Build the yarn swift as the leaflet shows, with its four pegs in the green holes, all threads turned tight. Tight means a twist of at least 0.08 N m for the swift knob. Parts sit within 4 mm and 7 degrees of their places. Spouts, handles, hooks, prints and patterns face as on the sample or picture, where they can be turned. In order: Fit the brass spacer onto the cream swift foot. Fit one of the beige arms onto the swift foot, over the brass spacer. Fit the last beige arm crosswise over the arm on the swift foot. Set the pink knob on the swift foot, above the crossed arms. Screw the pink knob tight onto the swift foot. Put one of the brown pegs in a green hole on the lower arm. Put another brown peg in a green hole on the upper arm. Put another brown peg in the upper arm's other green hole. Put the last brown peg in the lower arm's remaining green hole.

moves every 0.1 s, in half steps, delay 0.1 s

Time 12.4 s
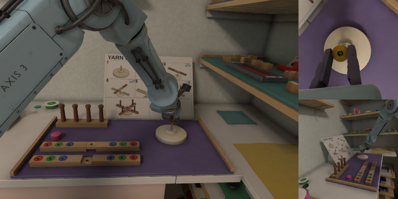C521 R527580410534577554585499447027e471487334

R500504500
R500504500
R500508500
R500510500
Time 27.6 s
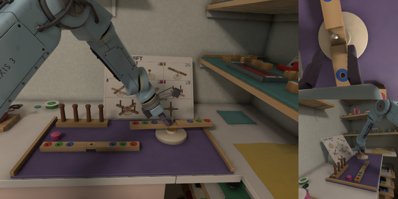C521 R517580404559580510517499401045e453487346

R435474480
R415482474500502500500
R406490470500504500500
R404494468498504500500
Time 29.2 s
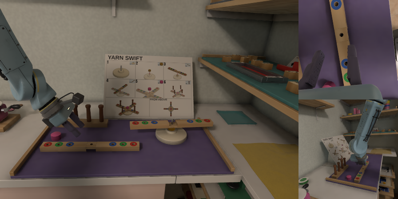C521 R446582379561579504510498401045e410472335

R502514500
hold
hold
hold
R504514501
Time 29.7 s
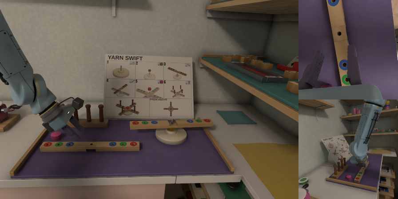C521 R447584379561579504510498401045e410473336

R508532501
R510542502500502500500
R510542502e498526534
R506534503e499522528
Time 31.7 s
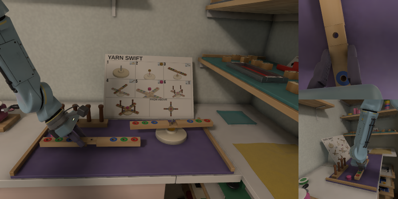C521 R451587381561579504509498400029e412475339

R566434516500496498500
R574450518500492498500
R568466519500482500500
R556476517502472500500
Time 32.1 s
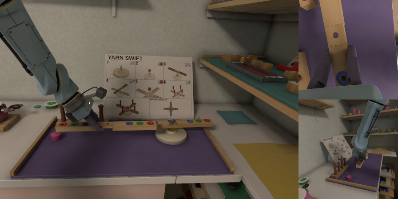C521 R464576384561579506514498401029e419471334

R548482515502466498500
R548486517500464498500
R552486518500464500500
R550486517502464500500
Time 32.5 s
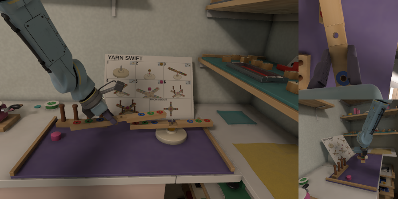C521 R476573388556580524542498409029e427468329

R548488517502464500500
R548492517500464498500e538500491
R550492516500464498500
R550494516500464500500
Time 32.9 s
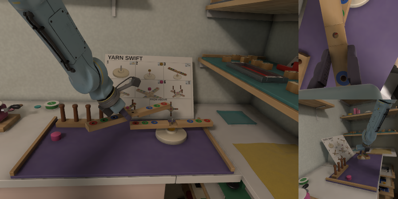C521 R486571392548579537562498422029e433468327

R546494515500464500500
R544496514500466500500
R544494512500468500500
R542496514500466500500
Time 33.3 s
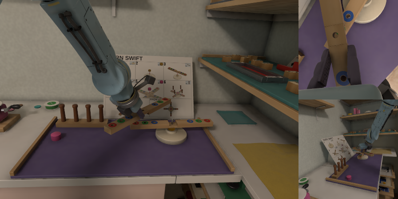C521 R497570395535580549582499443029e449469323

R546498515500464500500
R548498513502464500500
R548498515502464500500e573524477
R548500513500464500500e566528486
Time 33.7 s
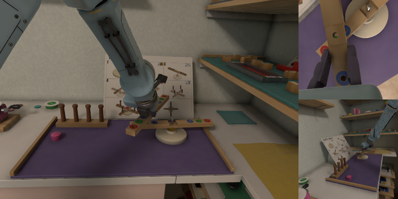C521 R505570398522580556594499465029e461472319

R548502515500464500500
R546504515500464500500
R548506513500464500500
R548508513500462500500
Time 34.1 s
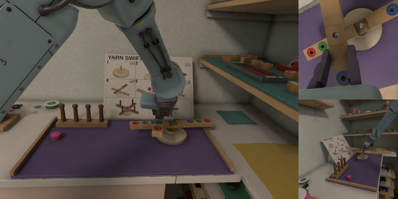C521 R517571402503580560600499495029e477481318

R548510513500466500500
R548516513500472500500
R541522512502480500500
R525526507
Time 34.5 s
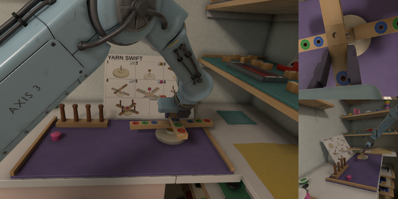C521 R527574404490580559599500517029e488491320

R509520504500498500500
hold
R500502500
hold
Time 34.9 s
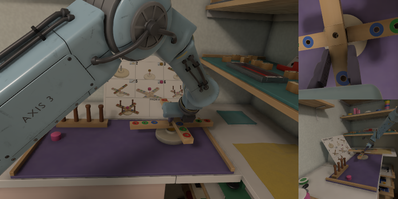C521 R528577405489580559598500518029e490493321

hold
R500500500
R498504502500502500500
R498508502
R498510502
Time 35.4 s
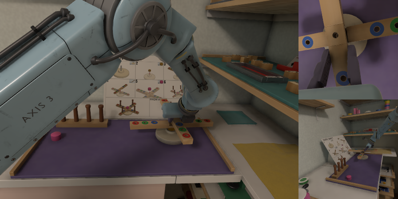C521 R528578405490580559599500517029e490494321

R500510500
R500510500
R500510500
R500508500
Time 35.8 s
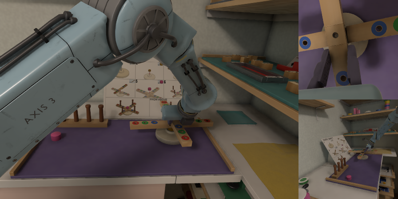C521 R528580405490580559599500517029e490495322

R500506500
R500504500
R500506500
R500506500
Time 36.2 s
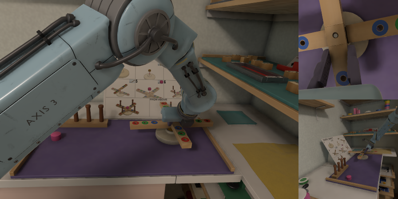C521 R528582405490580559599500517029e491495322

R500506500
R500504500
R500504500
R500504500
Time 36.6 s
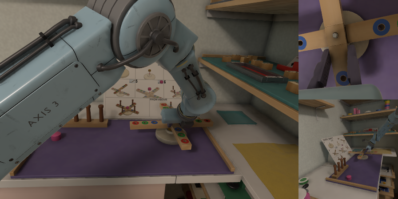C521 R528583405490580559599500517029e491496322

R500508500
R500510500
R500510500
R500508500
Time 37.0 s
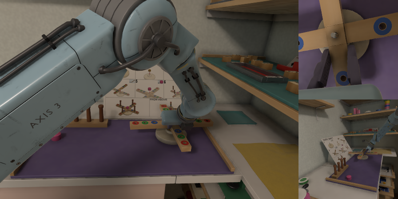C521 R528585405490580559599500517029e492497322

R500506500
hold
hold
R500500500500500500500
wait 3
R500500500500500500516
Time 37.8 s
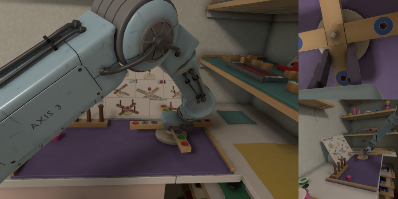C521 R528585405490580559599500517029e492497322

hold
hold
hold
R503496496
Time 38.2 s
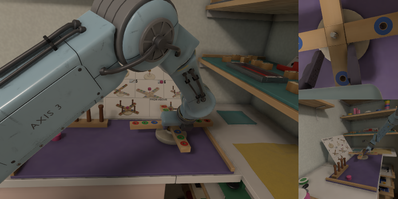C521 R528585405490580559599500517045e492497322

R507486487
R508476479
R502470478
R483470481498498500500
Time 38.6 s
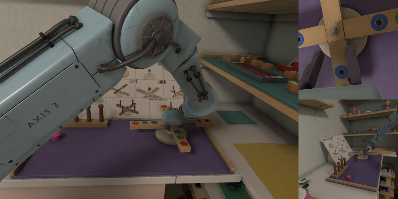C521 R529582403490580559599500517045e492495320

R452476485496492499500
R426484492492484499500
R413490496486476497500
R409494497485470495500
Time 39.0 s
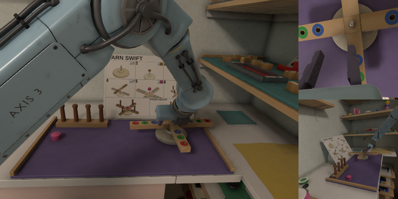C521 R518577399486582555597500525045e484486319

R407496499483466495500
R407498499483466495500e457478520
R408498501483466493500e458480519
R411498499485466491500
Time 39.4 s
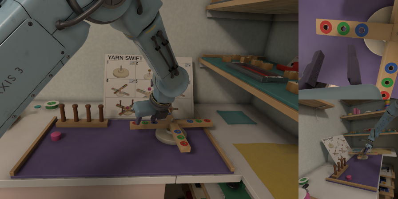C521 R498576399478589540587500548045e474481323

R408500501486466489500
R410502501486468489500
R412502502486468489500
R412502504486466489500
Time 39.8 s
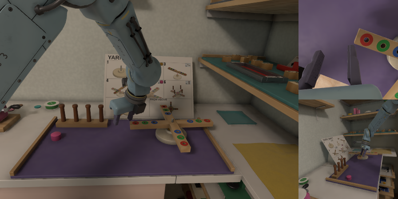C521 R480576399477594526575500567045e465478327

R412502504488466488500
R410504503490468486500
R410506501490466486500
R414506504491466484500e451496521
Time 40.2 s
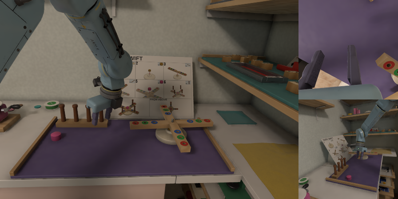C521 R461577399481597512555500583045e453475332

R416506505491468484500
R414508504493468484500
R411510506495468485500
R413514506495470485500
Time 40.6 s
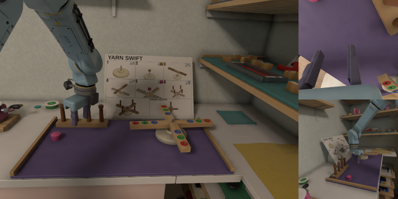C521 R440578400492600502530500596045e439475337

R419518507496476489500
R434522506497486493500
R458526504501494496500
R479524502
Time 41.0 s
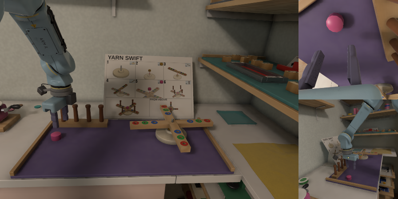C521 R424583401500600499515501599045e429477342

R494514501
hold
hold
R496516501
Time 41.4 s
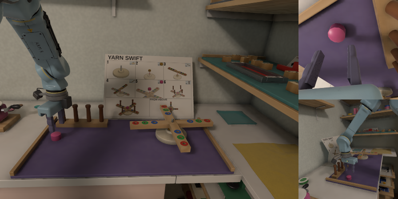C521 R423585402500600499515500599045e429478343

R489532502
R487542502
R488542500e498522524
R493534497e501518518
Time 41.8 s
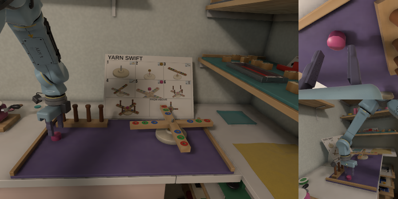C521 R421592402500600499515500599045e428481348

R495526495e500512512
Re499506506
hold
hold
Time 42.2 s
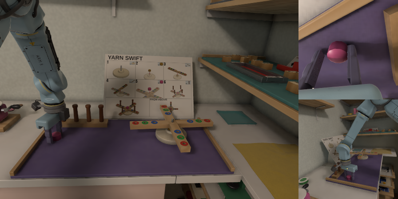C521 R420596401500600499515501599045e428483349

R500500500500500500476
hold
hold
hold
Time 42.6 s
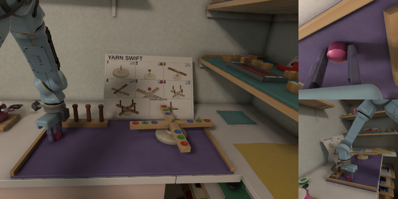C521 R420596401500600499515501599034e428483349

hold
hold
hold
hold
R506486501
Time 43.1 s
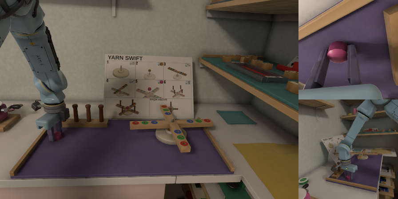C521 R420596401500600499515501599033e428483349

R514470501500498500500
R536464503500492500500
R560464505500484500500
R576466508500474500500
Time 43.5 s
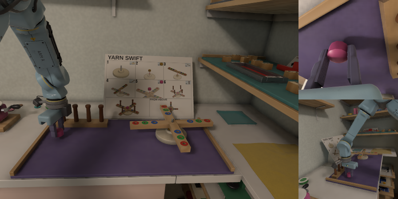C521 R423591401500600500512500599033e430481346

R580470507500466500500
R582474509500464500500
R582476509500462500500e556504486
R582478509500462500500e555506488
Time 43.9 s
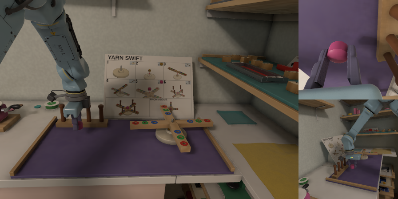C521 R443584404500600500485500599033e444480342

R584480508500462498500e553508488
R582482507500462498500
R584482508500462500500
R584482510500464500500
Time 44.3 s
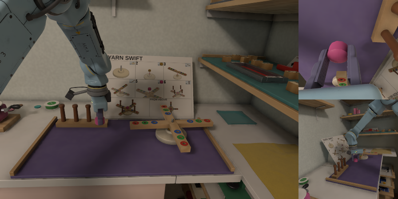C521 R460580405500600500458501591033e455482339

R584482510500462500500
R582484507500462500500
R582486507500464500500
R584486510500462500500
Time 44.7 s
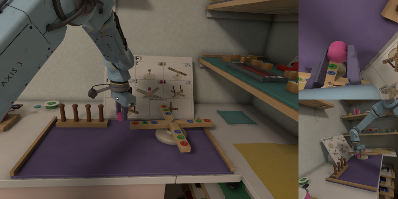C521 R479576407500600499434500575033e465486338

R584486510500462500500
R582488509500462500500
R584490508500462498500e547536501
R584492508500462498500
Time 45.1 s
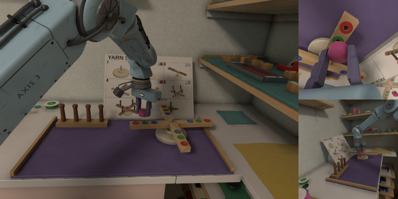C521 R497573410500600499415500553033e474493338

R584494508500466500500
R580500509500472500500
R574508508500480500500
R548516505500490500500
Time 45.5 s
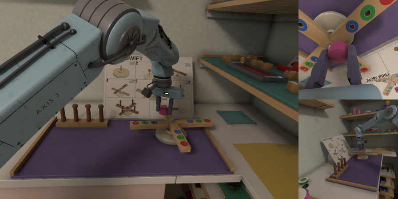C521 R515573412500600499405500532033e482503341

R522520502
R506514501
hold
hold
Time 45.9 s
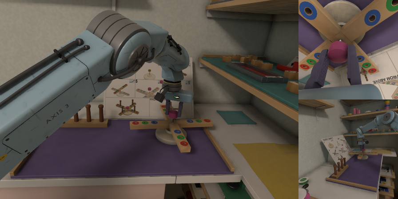C521 R520576412500600499404500529033e484506342

hold
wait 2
R500502500
R500506500
R500510500
